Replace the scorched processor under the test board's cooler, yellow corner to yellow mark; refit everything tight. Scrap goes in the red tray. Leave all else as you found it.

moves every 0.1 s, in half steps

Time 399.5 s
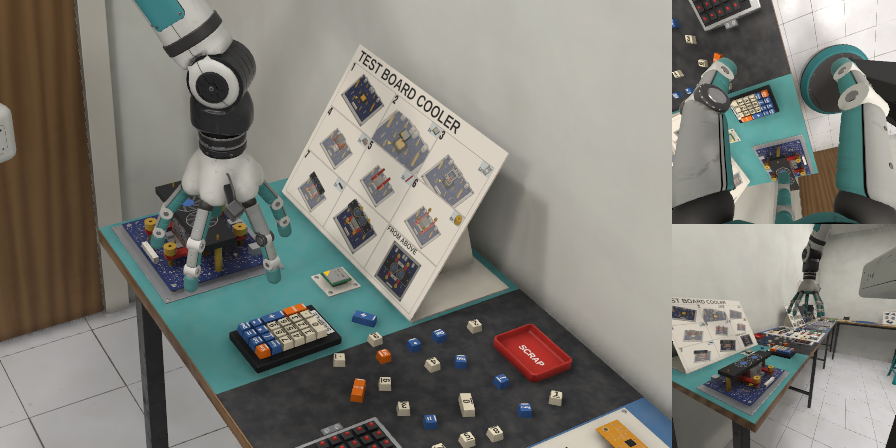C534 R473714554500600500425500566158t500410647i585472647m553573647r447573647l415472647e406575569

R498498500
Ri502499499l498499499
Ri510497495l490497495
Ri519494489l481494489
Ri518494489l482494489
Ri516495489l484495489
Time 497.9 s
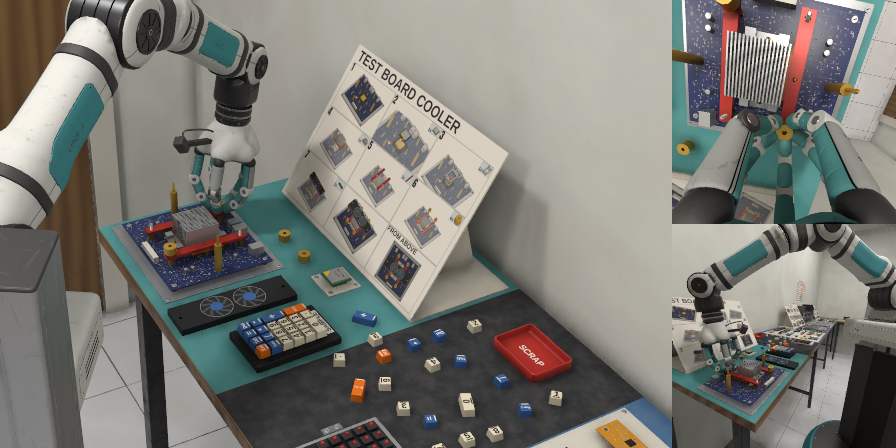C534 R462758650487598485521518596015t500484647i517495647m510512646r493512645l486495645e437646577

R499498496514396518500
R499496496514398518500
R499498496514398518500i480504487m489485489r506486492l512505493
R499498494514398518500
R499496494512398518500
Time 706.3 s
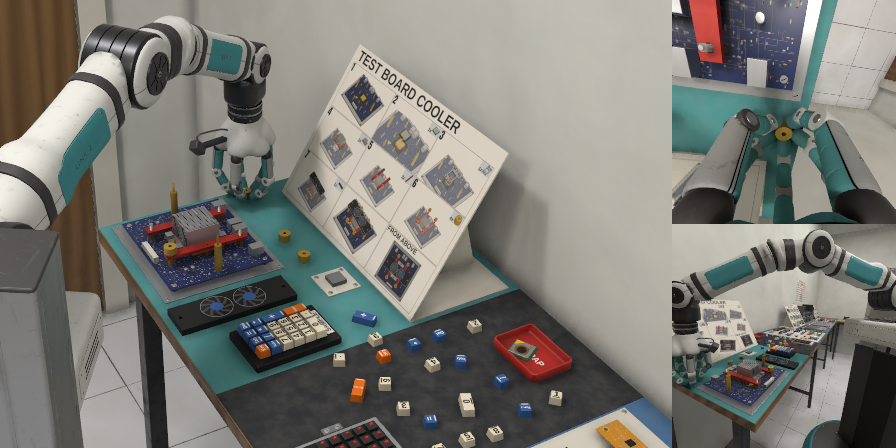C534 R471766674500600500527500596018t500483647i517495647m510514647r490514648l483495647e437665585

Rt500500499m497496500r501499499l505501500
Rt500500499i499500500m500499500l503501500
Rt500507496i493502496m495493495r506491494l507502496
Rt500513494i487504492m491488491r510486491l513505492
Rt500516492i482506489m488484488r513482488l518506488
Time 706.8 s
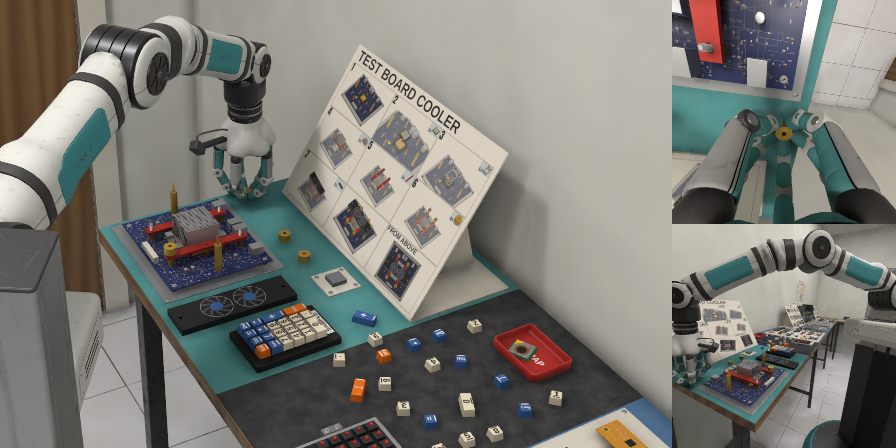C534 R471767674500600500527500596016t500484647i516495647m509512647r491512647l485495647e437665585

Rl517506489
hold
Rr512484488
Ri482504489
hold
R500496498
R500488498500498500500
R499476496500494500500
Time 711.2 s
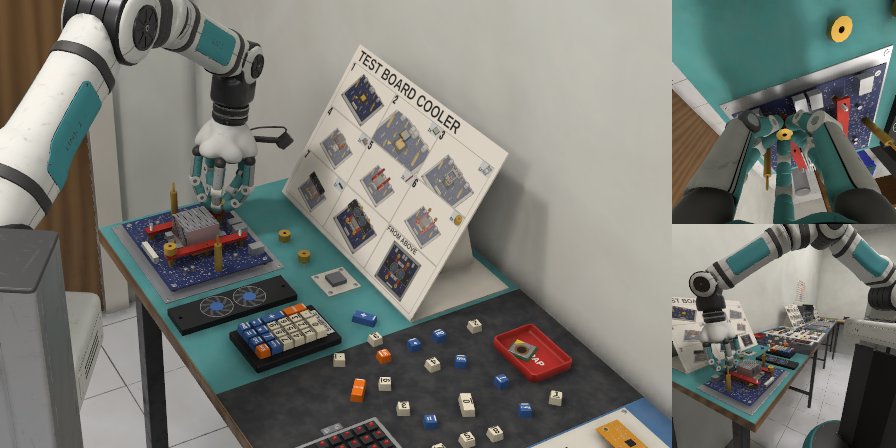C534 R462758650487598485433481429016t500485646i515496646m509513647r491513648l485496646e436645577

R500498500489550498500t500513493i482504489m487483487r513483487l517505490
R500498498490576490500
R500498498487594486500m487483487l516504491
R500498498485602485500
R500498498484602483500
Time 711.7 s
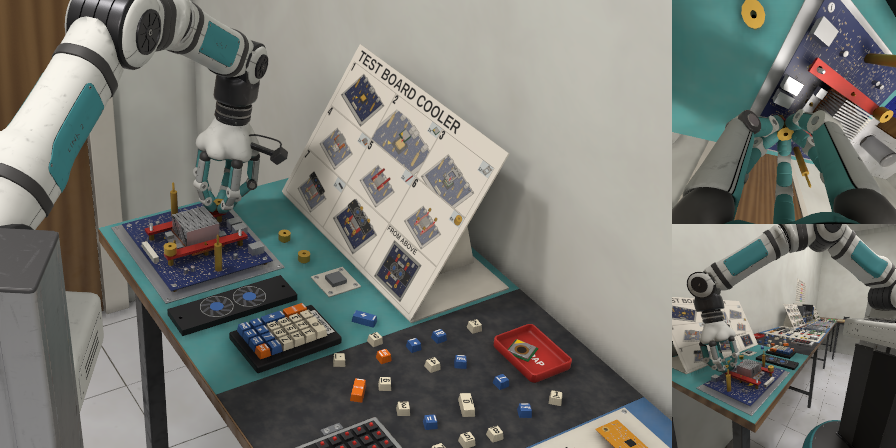C534 R462758650486598485401486499015t500485646i516495646m510513647r492513647l486497645e437646577

R499498496484602483500
R499498496485604485500m485484486r512484488l515503491
R499498496485604485500
R499498496483604485500i481506488m484484486r511484489l514503492
R499498496482604483500
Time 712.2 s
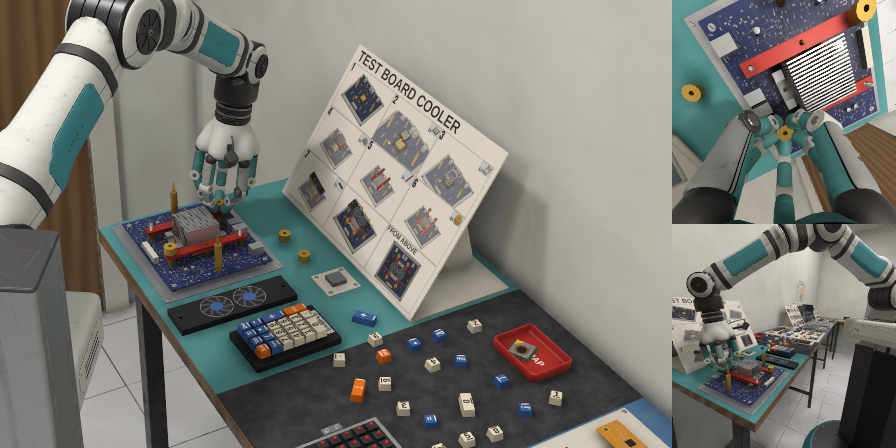C534 R462758650486598485441504581015t500484647i516494647m510512647r492512647l486496645e437646577

R499498496484604483500
R497498496484604483500
R499498496485604485500
R499498496485604485500t501514492i481507487m485486488r511485490
R497498496485604485500
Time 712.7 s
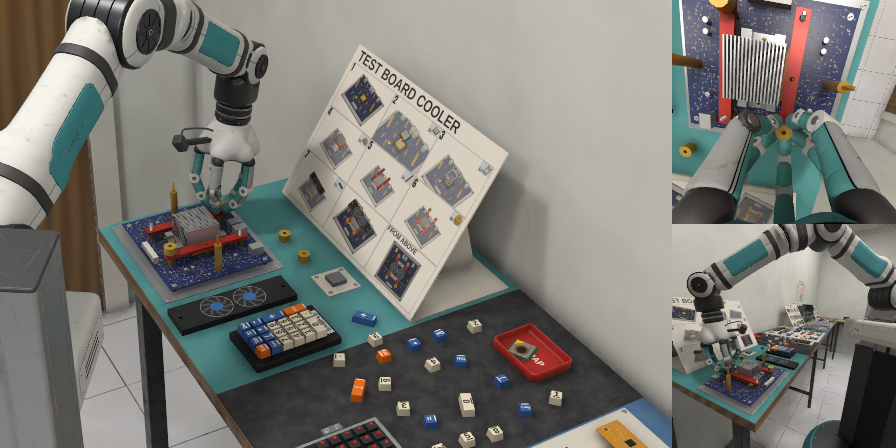C534 R462758650486598485534519592014t500483647i516495646m509512646r492512646l486494646e437646577

R497498496485604485500
R500498498485604485500t501515492m488487489l516506490
R500498498484604483500
R499498496484604483500t501515492i483505489m490487490l517508489
R497498496485604485500
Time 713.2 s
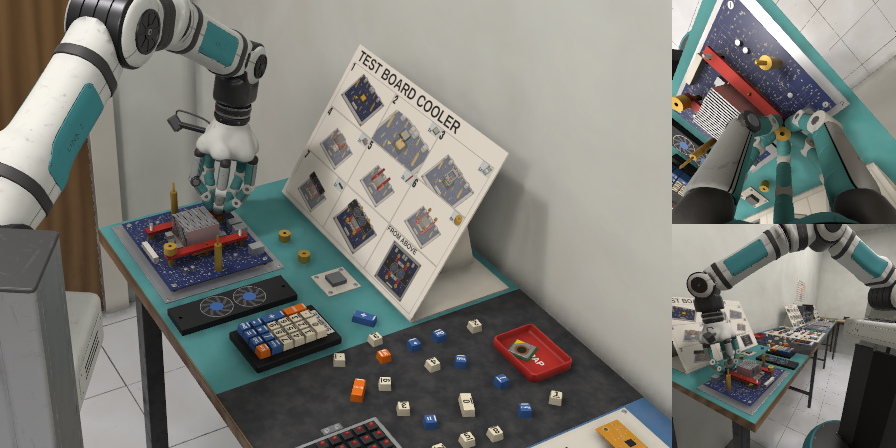C534 R462758650487598485596516522014t500483648i515496645m507512645r491512647l485494647e437646577

R498498498485604485500
R500498498485604485500t501515492i483504491
R500498498485604485500
R500498498485604485500t501514492i484503491m491486491r512484488l519508488
R498498498484604483500
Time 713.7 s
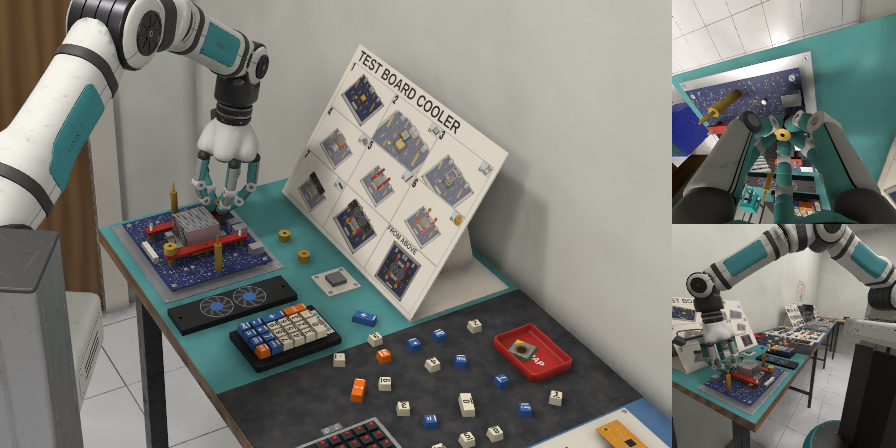C534 R462758650486598484574500432015t500484647i514496645m507513645r491513648l484495647e437647578

R498498498484602483500
R500498498486602482500m491485490r511482488l519507487
R500498498486604482500
R500498498487592486500
R500498498488572490500m490484489r511480486l519506488
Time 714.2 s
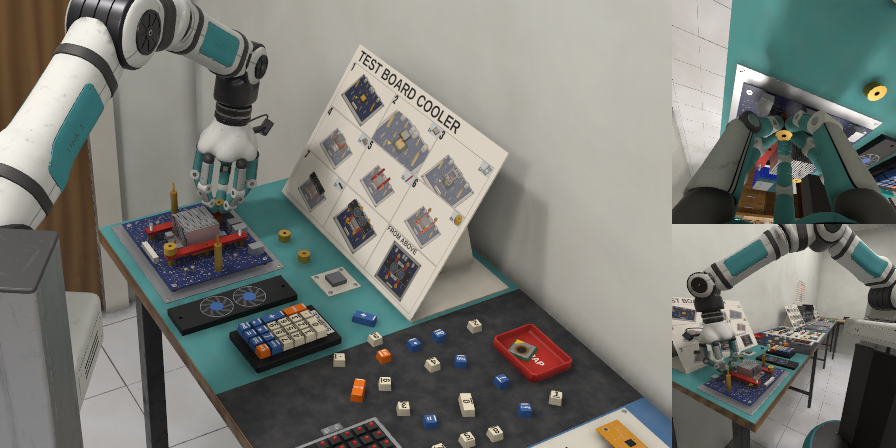C534 R462758650486598485493484402015t500486646i514496645m508513646r491514648l485496646e437647578

R500498498493546493500
Rt500510495i488501494m491486491r509483489l515504491
Rt500508496i489500495m492488492r507485491l513504492
R500498498498500500500r508484490
Ri489501495m492487492
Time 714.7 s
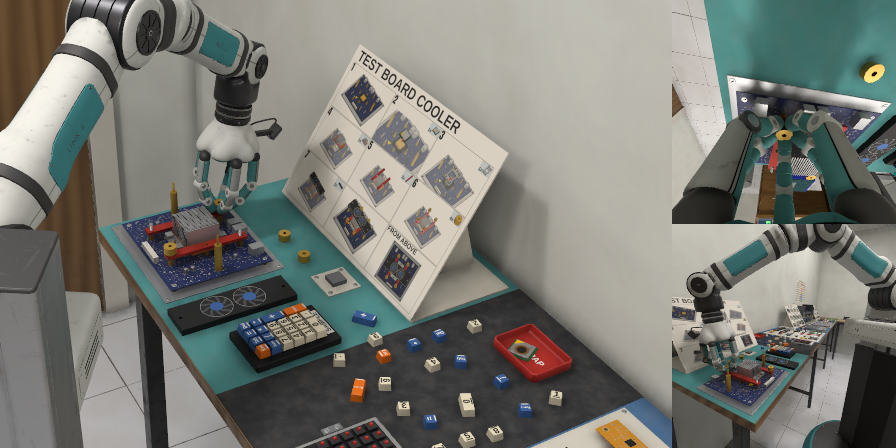C534 R462758650486598484479482404016t500485646i515496645m509514647r491514648l485496646e437647578

R500498498500500500500t500508496i490501495m493489493r507485491l512504493
Rt500503498i495501498m497495497r503493496l506502497
R500496498t500499500i499500500m499500500r500501500l499500500
R500494498i501500500m500501500
R500492498t500499500r499500500
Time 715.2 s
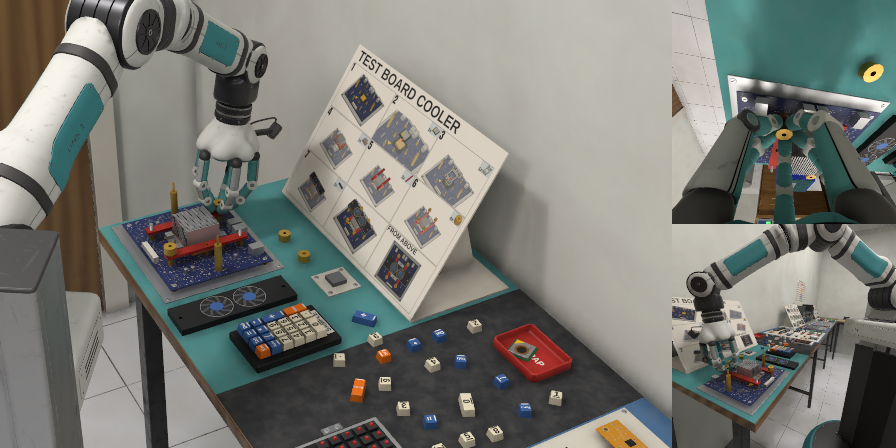C534 R462758650486598485479482404019t500484647i516496646m509515648r490515649l483496647e437646577

R500490498503482504500i501499499m501500499r499500499l500500499
R500490498506458507500t500498499i501499499m501501499r499501499l498499499
R500492498510434510500t500496500i504498500m503503499r497504499l495498500
R500496498513412514500t500496500i505498501l496498500
R500498498513402516500i503499501m502502500r498502499l498499500
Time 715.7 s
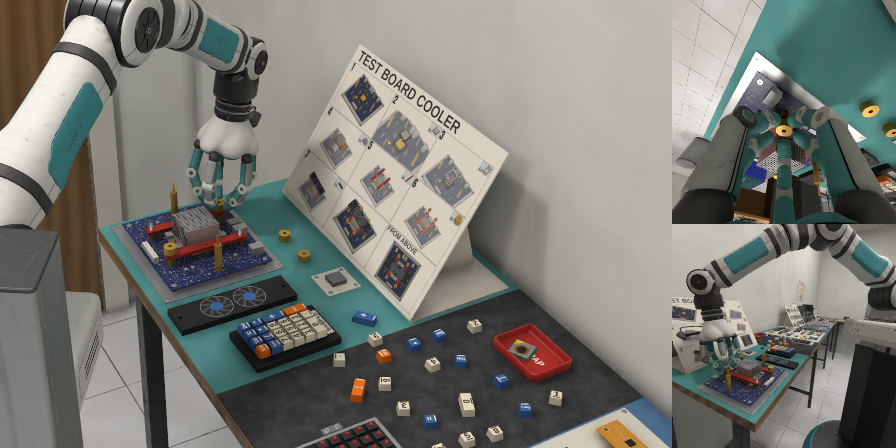C534 R462756650486598485525488404026t500480647i520494646m511517646r488518648l479494646e436646577

R500498498513398516500
R500498498514398518500r500499499
R500498498516398517500
R500498498516398517500
R500498498513398516500
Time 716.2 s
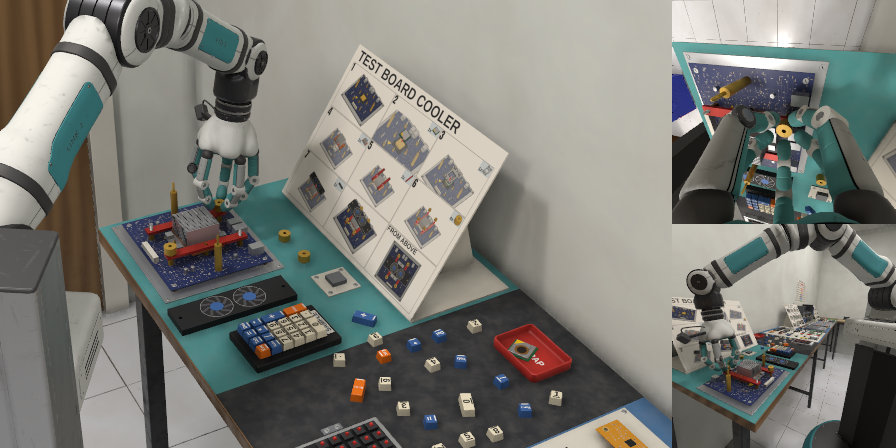C534 R462756650486598485593507464027t500479647i521494646m512518646r487518646l479494646e436646577

R500498498513398516500
R500498498514398518500
R500498498516398517500
R500498498516398517500
R500498498513398516500
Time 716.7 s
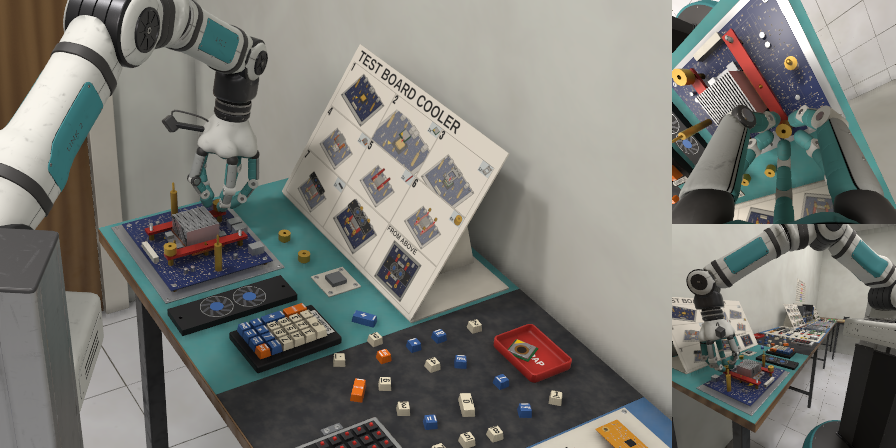C534 R462756650486598485576520562027t500479647i521494646m512518646r487518646l479494646e436646577

R502498498513398516500
R500498498514398518500
R500498498516398517500
R500498498515398515500
R500498498513398516500
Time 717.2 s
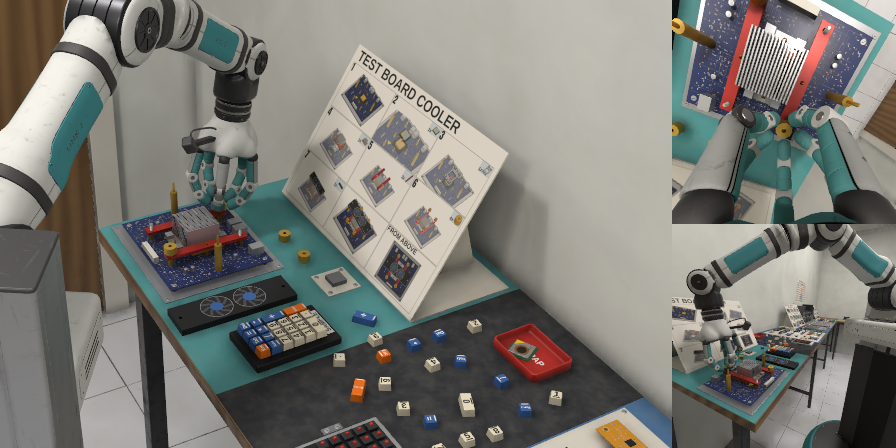C534 R462756650486598485491514599027t500479647i521494646m512518646r487518646l479494646e436646577

R500498498513398516500
R500498498514398518500
R500498498516398517500
R500498498515398515500
R500498498515398515500
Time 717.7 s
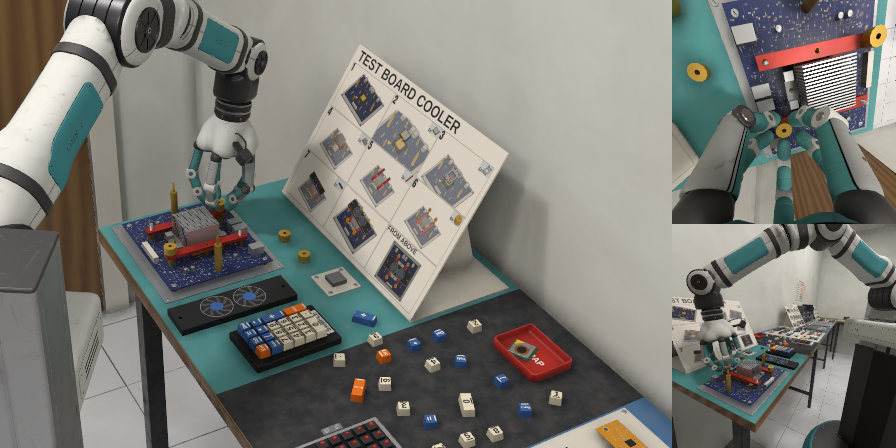C534 R462756650487598485414496551027t500479647i521494646m512518646r487518646l479494646e436646577

R500498498513398516500
R500498498513398516500
R500500498513408516500
R500502498511426512500
R502504498508450509500
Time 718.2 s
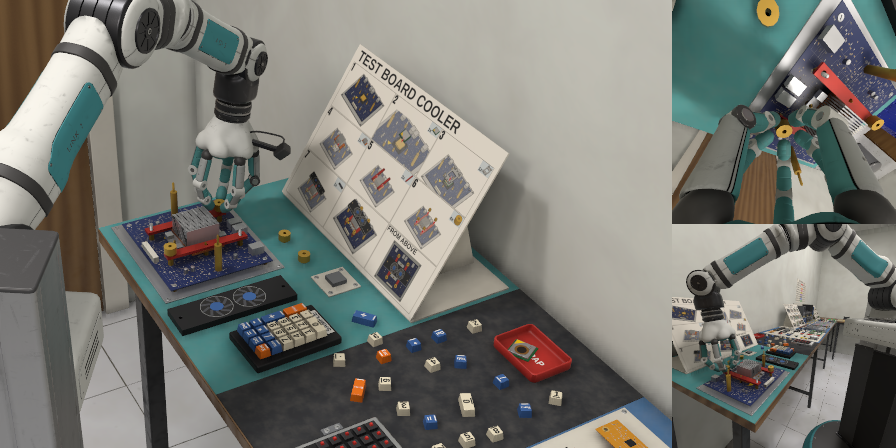C534 R462757650486598485405483473027t500479647i521494646m512518646r487518646l479494646e436646577

R500500498503476504500
hold
hold
hold
R500502498t500503500i497501500m499497500r502497500l503500500
R500506498t500505500i496501500m498496500r503496500l504501500
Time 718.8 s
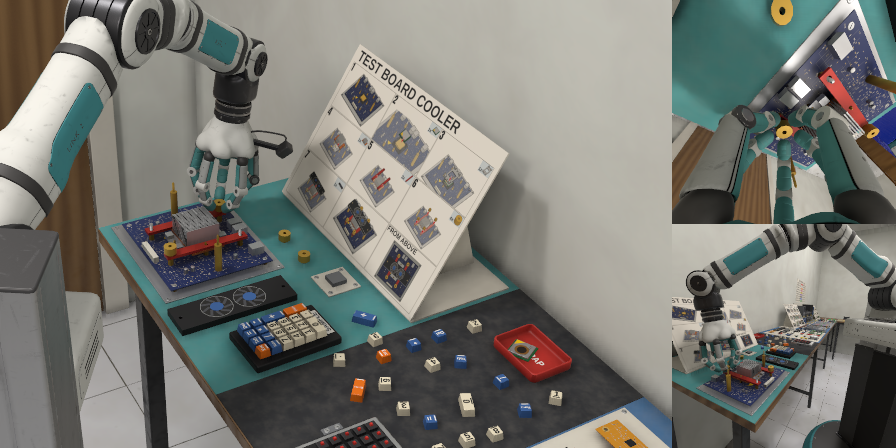C534 R462757650486598484407482467026t500479647i520494646m512518646r487517647l480494646e437646577

R500504498500502500500t500505500i496501500
Rt500505500i496501500m497496500r503496500l504501500
Rt500500499i496501500m499498500r503496500l504501500
R500498498500506500500t500499500i499500500m500500499r500499500l504501500
R500500498497524496500t500502499i498500499m498498499r502498499l501500500
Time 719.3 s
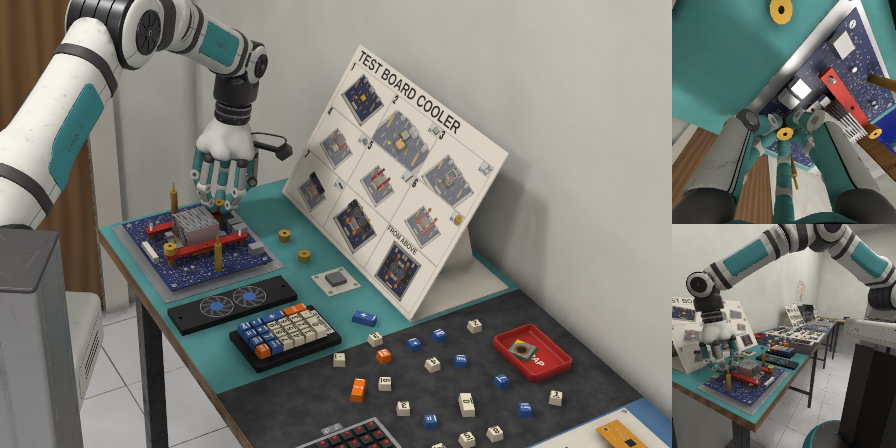C534 R462758650486598484407482469019t500482647i517494647m511515647r490514648l484495647e437647578

R500500498494546493500t500508497i491503495m494492495r506492494l507503495
R500500498489572488500t500513494i485505491m490486491r510486490l514504491
R500498498487592484500t500514493i481507489m488484489r511483488l517505489
R500498498487600484500r510484489
R500498498487602484500i482507489l515505491
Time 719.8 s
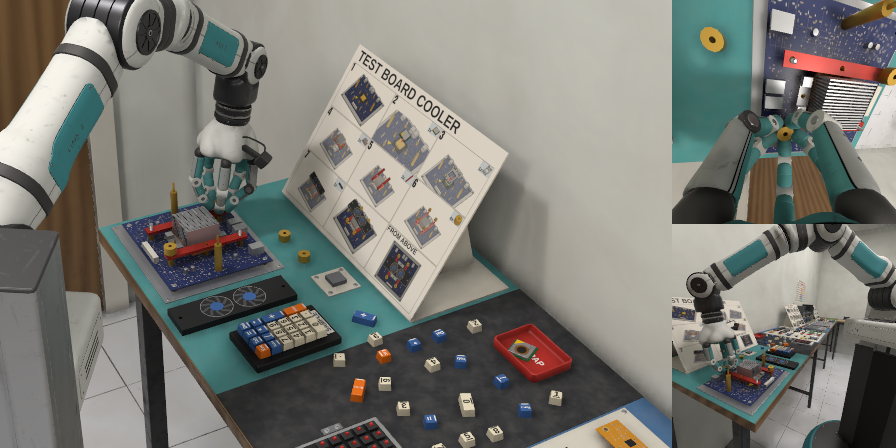C534 R462758650486598485407493536015t500484647i516494647m510513646r492513646l486495645e437647578

R500498498484602483500t500514492
R500498498484602483500r509485490
R500498498487602484500
R500498498487602484500
R500498498485602485500i482508488m489487490r508486491
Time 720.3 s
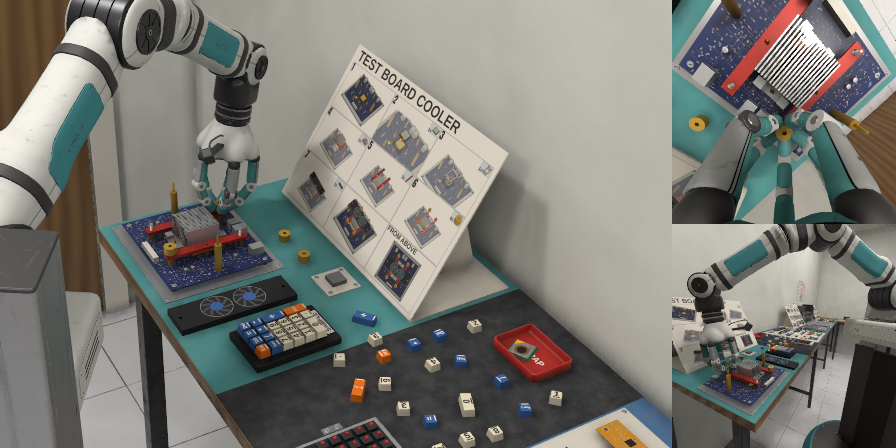C534 R462758650486598485475511596014t500484647i516494647m510512646r492512645l486495646e437646577

R500498498484602483500
R499498496484602483500
R499496496485602485500m490489492r507486492
R500498498485602485500
R500498498485602485500
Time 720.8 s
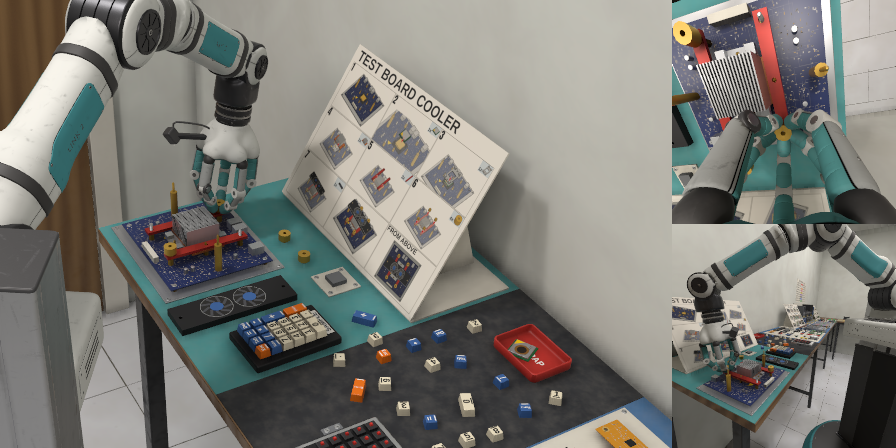C534 R462758650486598485564520574014t500483647i515494646m508511645r491512646l485494646e437647578

R500498498485602485500
R500498498485602485500t500516491i484507490m492489493l517506489
R499498496484602483500
R499498496484602483500i485507491m494488494r510487491l518507488
R500498498487602484500
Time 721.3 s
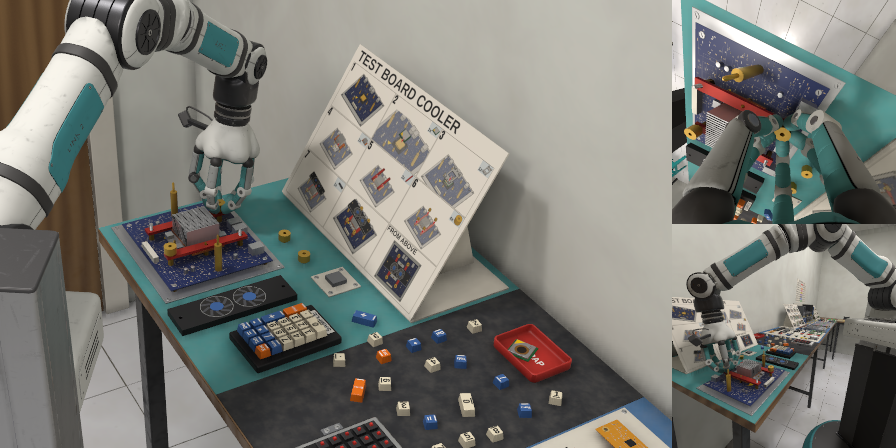C534 R462758650487598485599512489014t500484647i514494645m507513645r489512646l484494647e437647578

R500498498487602484500
R500498498485602485500i486506492m494486493r511485490l519507488
R500498498485602485500
R500498498485604485500
R499498496485604485500m494485491r511483488
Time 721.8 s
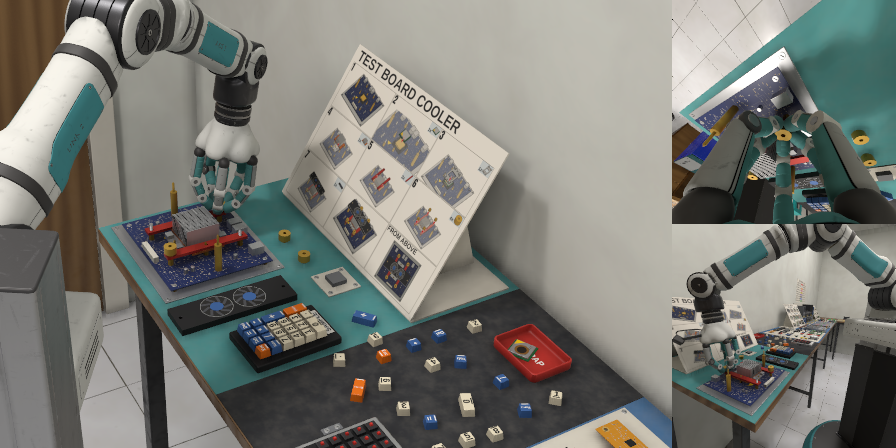C534 R462758650486598485549493413015t500486646i513495645m508514646r490513648l485495647e437647578

R499498496485600485500
R499498496487586486500t499514492i487504493m493484490l518507488
R500498498490570490500
R500498498494542493500
R499498496497516496500
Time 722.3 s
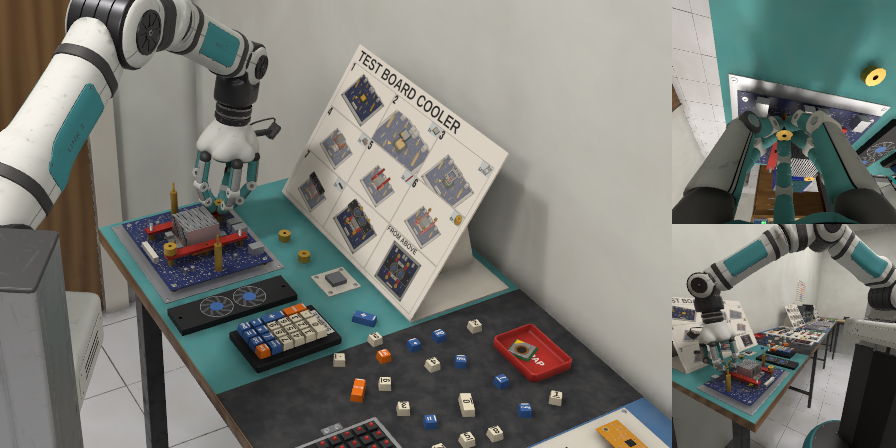C534 R462758650486598485480482404015t500486646i514495645m509514647r490514648l485496646e437646577

Rt499513492i487505493m492483489r511482487l517507489
hold
Rt499511493i489505494m493486491r509484489l515506491
Rt500505498i495502498m497494497r504493496l506502497
R500496498t500500501i499500500m500501500r499500500l500499500
R500494498t500499500i501500500r499501500
R500492498500498502500m501500500l500500499
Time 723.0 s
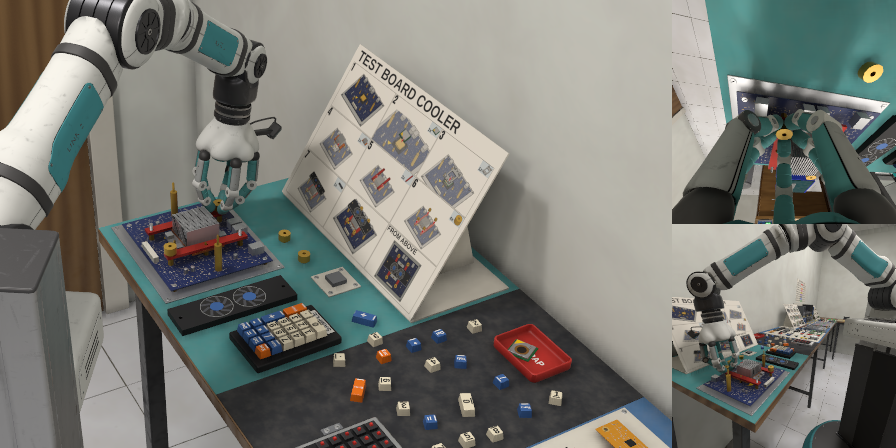C534 R462758650487598485479482404019t500484647i516494646m510515647r489515648l483495647e436646577

R499492496503480504500t500499499i501500499m501500499r500500499l499500499
R500490498506456507500t500498499i502499499m501501499r499502499l498500499
R500492498509430512500t500496499i504499499m502503499r498503499l496499499
R500496498513412516500i503499500m502503500r498503500
R500498498515402515500t500498500r498502500l498499500
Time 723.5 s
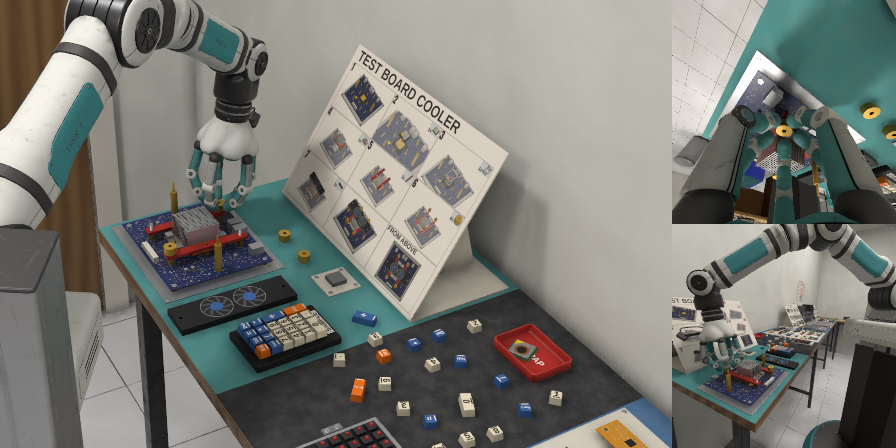C534 R462757650486598484527489404025t500480646i519494645m512517646r488517647l480494646e437646577

R500496498515398515500t500499501i501500501m501500501r499501500l499500501
R500498498513398516500l500500501
R500498498514398518500i501500501
R500498498514398518500r500499500
R502498498516398517500
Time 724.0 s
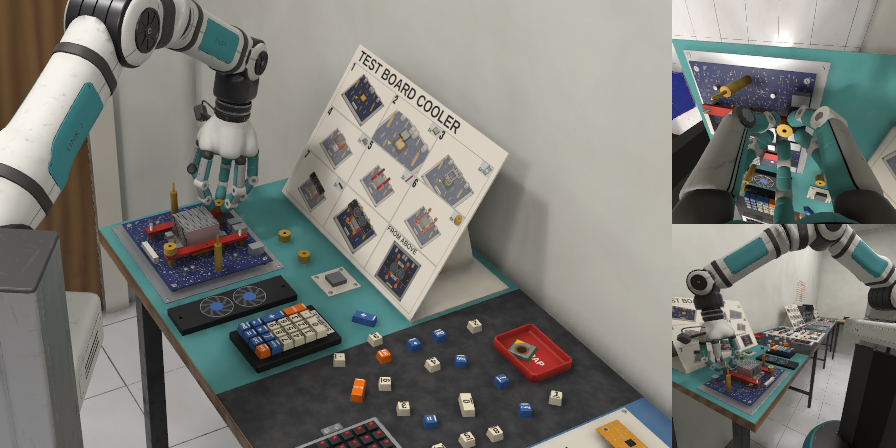C534 R462756650486598484596510474027t500479647i520493646m513517647r487518647l480494647e436646577

R500498498515398515500
R500498498513398516500
R500498498513398516500
R500498498514398518500
R500498498516398517500
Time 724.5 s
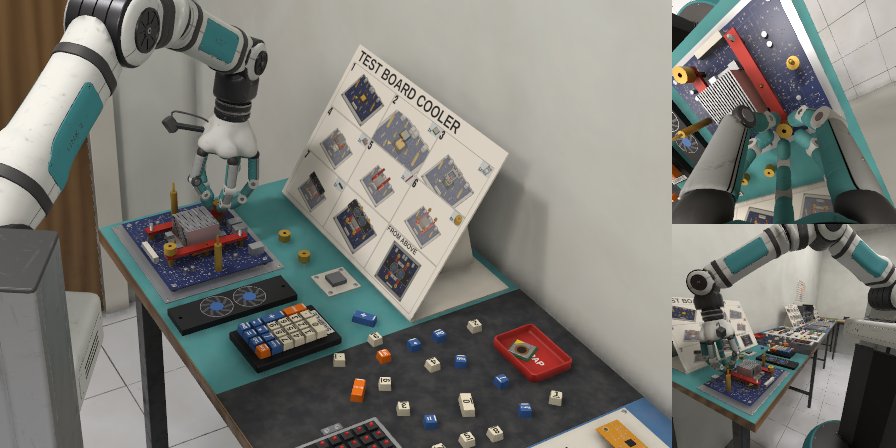C534 R462756650486598484580520556027t500479647i520493647m513517647r487517647l480494647e436646577

R500498498516398517500
R500498498513398516500
R500498498513398516500
R500498498513398516500
R500498498516398517500
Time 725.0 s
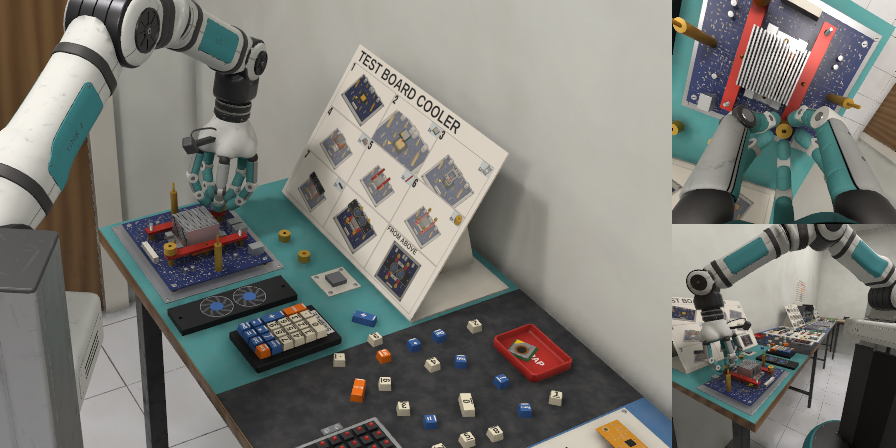C534 R462756650486598484489514598027t500479647i520493647m513517647r487517647l480494647e436646577

R500498500516398517500
R502498498513398516500
R500498498513398516500
R500498498516398517500
R500498498516398517500
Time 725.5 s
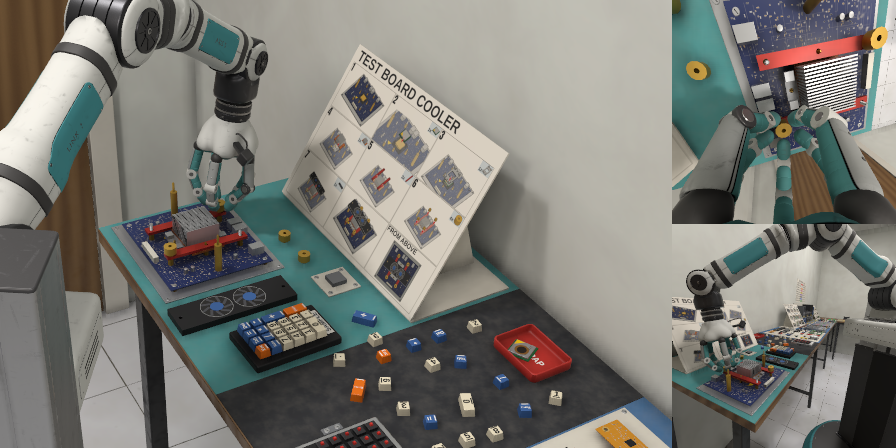C534 R462756650486598485413495549027t500479647i520493647m513517647r487517647l480494647e437646577

R500498498515398515500
R500498498513398516500
R500500498513410514500
R500504498511426512500
R500502498507452507500
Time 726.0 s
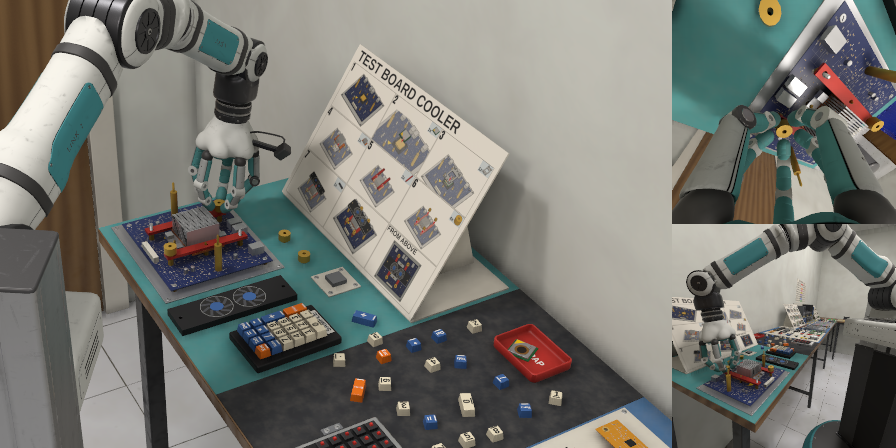C534 R462757650486598484406482471027t500479647i520493647m513517647r487517647l480494647e437646577

R500500498503480504500
hold
hold
Rm499499500r501500500
R500502498t500504500i497501500m497496500r503497500l504501500
R500506498t500505500i495502500m496495500r503496500l505501500
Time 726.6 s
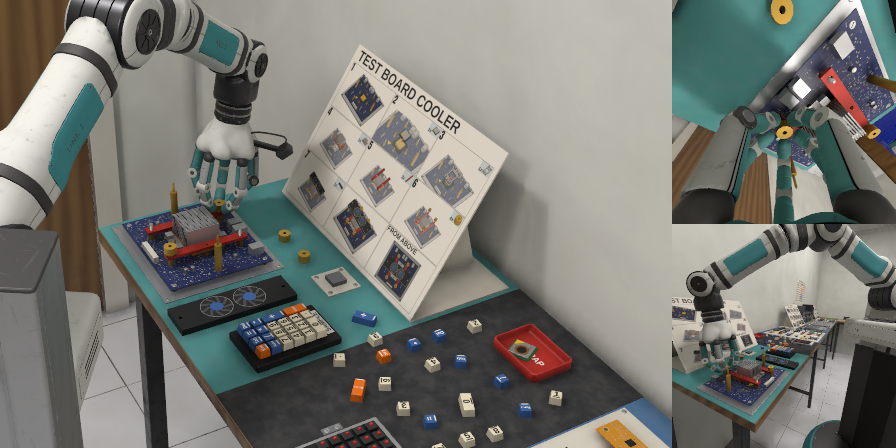C534 R462758650486598484407482467023t500481647i519494647m511515647r488516647l481494647e437646577

Rt500505500m496495500r503495500l505501500
R500500498500502500500t500505500i495502500m499498499r503495500l505502500
Rt500499500i499500500r504495500l505502500
R500500498500504498500t500504498i495502497m495493496r504495497l505502497
R500500498497524496500t500509495i488504493m491487492r507490492l511503493
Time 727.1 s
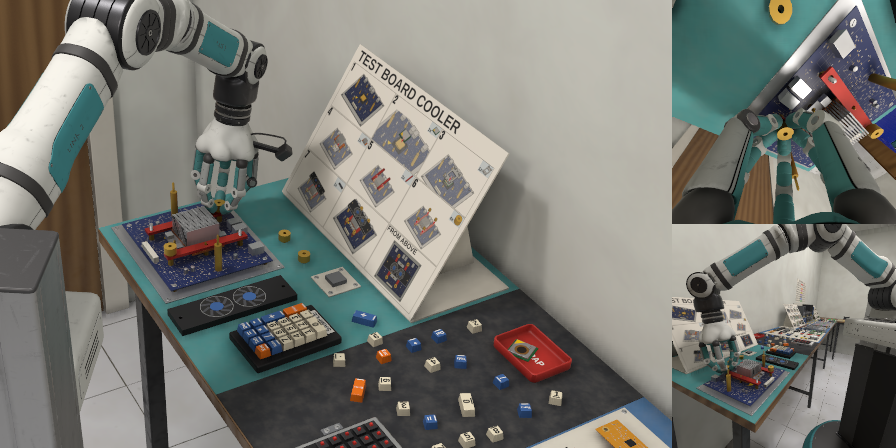C534 R462758650486598485406482471017t500483647i517494647m510514647r491513648l485495647e437647578

R500500498494548493500t500514493i482506489m487482488r510485488l517505489
R502498498489572488500t500509495i487505492m490487492r507489492l512503493
R500498498487590484500t500509495
R500498498487600484500t500510494i486506491m490486490r508488491l513504492
R500498498487602484500t500512493i483507489m488484488r509486490l516504490
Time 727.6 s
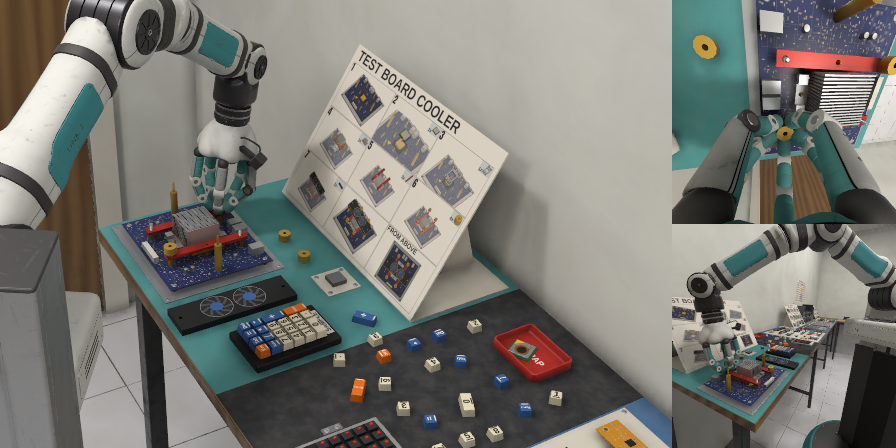C534 R462758650486598485407493536015t500484647i516494647m510513647r492512646l486495646e437647578

R502498498485602485500t500513492i482508488m488484488
R500496498485602485500
R499496496484602483500m488485489
R499496496484602483500
R499496496485602485500
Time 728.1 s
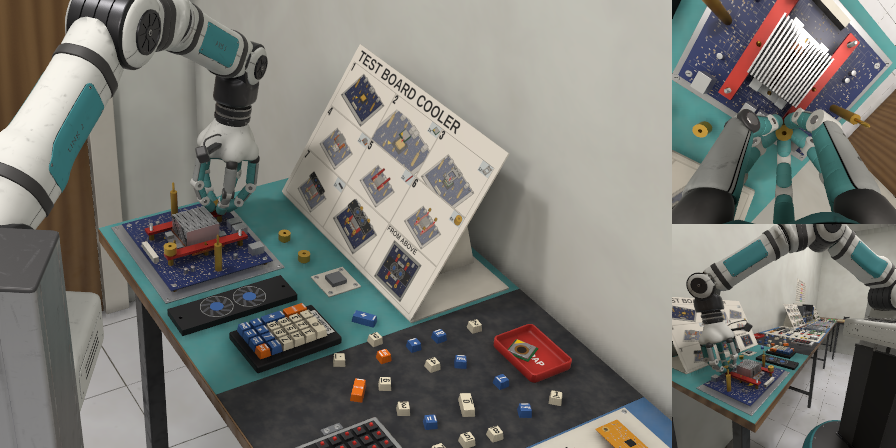C534 R462758650487598485475512596014t500483647i516493647m509512646r492511645l485495646e437647578

R499496496487602484500t500514492i482509488m489486490r508488492l517504490
R499496496484602483500
R500496498484602483500
R500498498485602485500m491485491
R500498498485602485500
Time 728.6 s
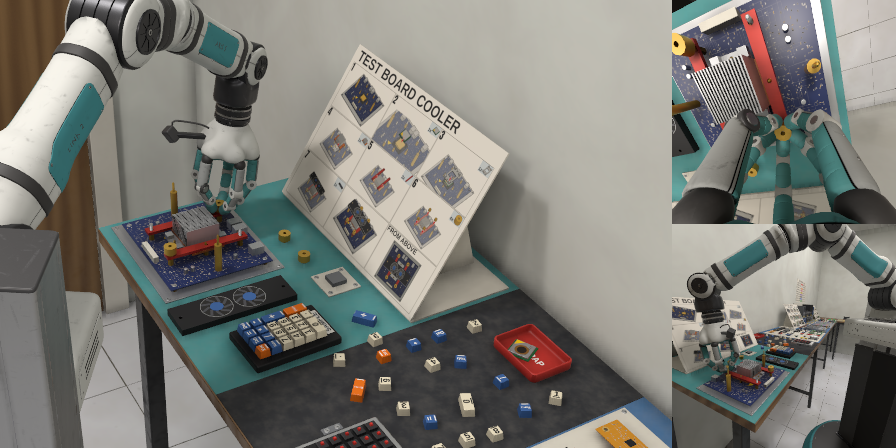C534 R462758650487598485564520574014t500483647i515494646m508512646r491511645l485495647e437646577

R500496498485602485500i484509489l519504488
R498496498485602485500
R498498498485604485500m493486492l519503488
R498498498485604485500
R498498498485602485500t500515491i485508491m494485492l520503488
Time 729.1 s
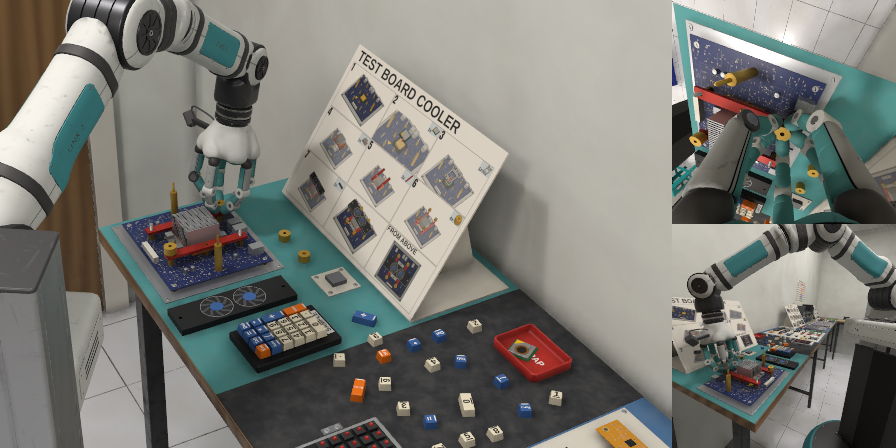C534 R462758650486598485597511479015t500484647i514495645m507513646r490511646l484494647e437647578

R498498498484602483500
R498498498484602483500
R500498498487602484500i485506491m494484491r511487490l520504487
R500498498487602484500
R500498498485602485500
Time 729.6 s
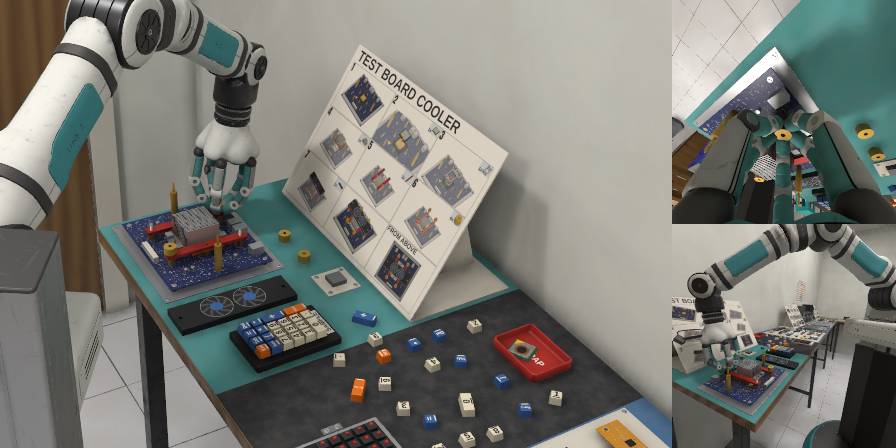C534 R462758650487598485540491409015t500485646i514495645m507513647r490512647l485495647e437646577

R500498500485600485500
R500498498487588486500
R500498498490570490500t500513493i486506492m493482490r512485489l520502488
R500498498495542495500
R500498498498516498500
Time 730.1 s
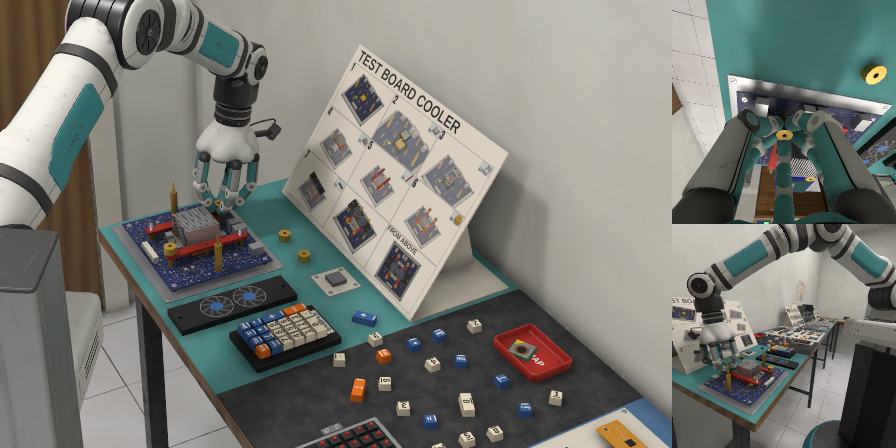C534 R462758650486598485479482404015t500485645i514496645m509514648r491513647l485496646e437647578

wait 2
R500496498t500507496i491503495m495488493r507490493l512501493
Rt500501499i498501499m499498499r501498499l502500499
R500492498t500499500i501500500m500501500r500501500l499500500
R500490498500496500500r500501500
R500490498503476504500t500499500m501500500r500501500
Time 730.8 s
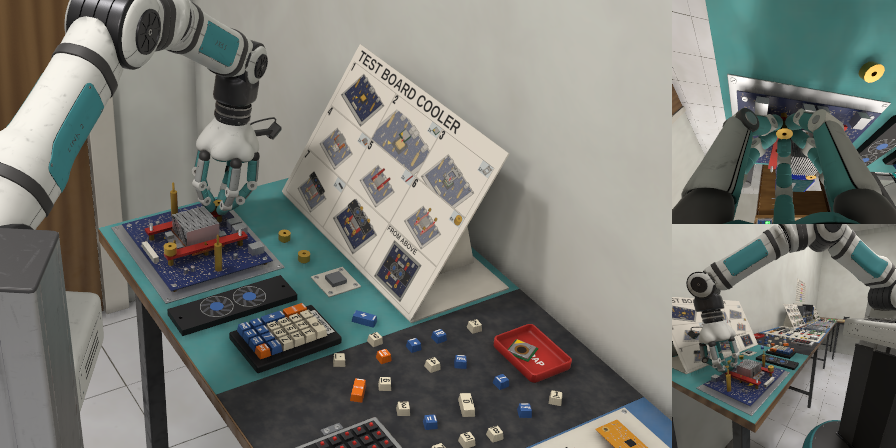C534 R462758650486598485480482404019t500483646i516495646m509515648r490515648l483496647e437646577

R500490498508452509500i500500499m501500499r500500499l500500499
R500492498511426512500t500497499i503499499m502502499r498502499l497499499
R500496498513408516500
R500498498513400516500t500498500l497499500
R502498498513398516500t500499501i501499501m502502500r499502500l498499501
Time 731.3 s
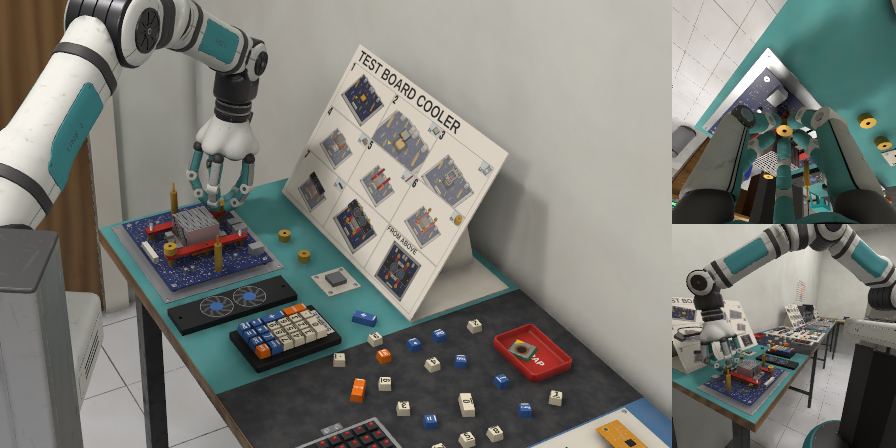C534 R462757650486598485548493412024t500480645i519494645m511517647r488517647l481495646e436646577

R500498498514398518500t500499501r499501500l499499501
R500498498516398517500t500499501i501499502m501500500
R500498498516398517500m501500499l500499500
R500498498513398516500m500499499
R500500498513398516500
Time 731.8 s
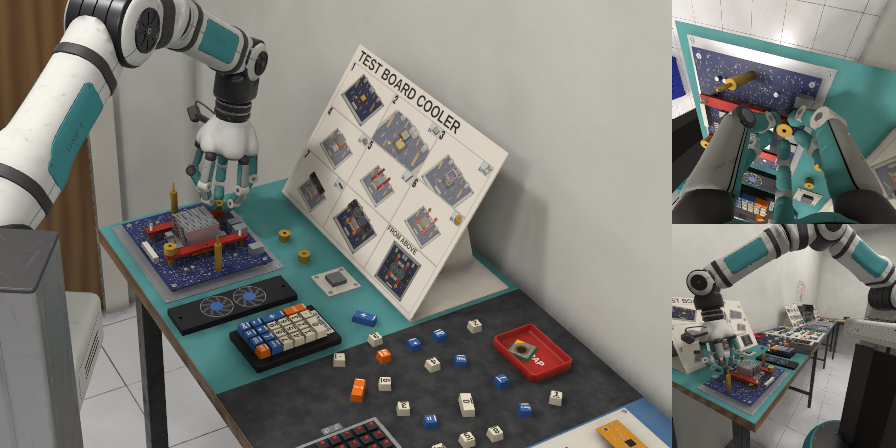C534 R462757650486598484598512487027t500479646i520493647m513518647r487517647l480494646e436646577

R500498498516398517500
R500498498516398517500
R500498498513398516500
R500498498513398516500
R500498498514398518500
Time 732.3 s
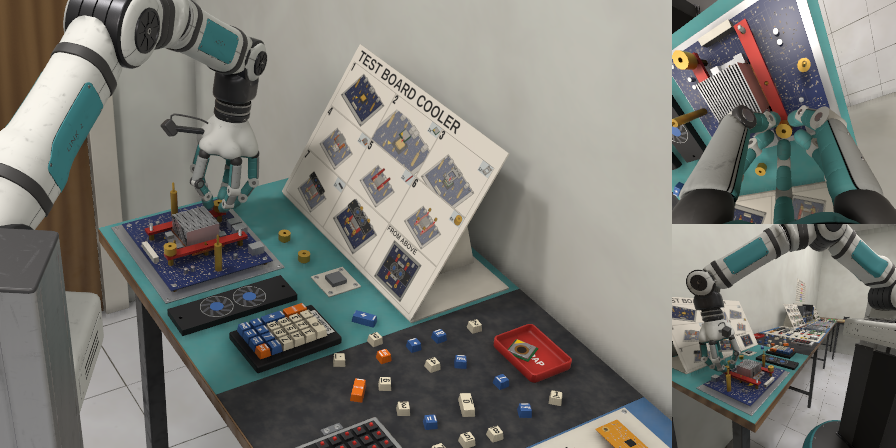C534 R462757650486598484565521573027t500479647i520493647m513518646r487517647l480494646e436646577

R500498498514398518500
R500498498515398515500
R500498498515398515500
R500498498513398516500
R500498498514398518500
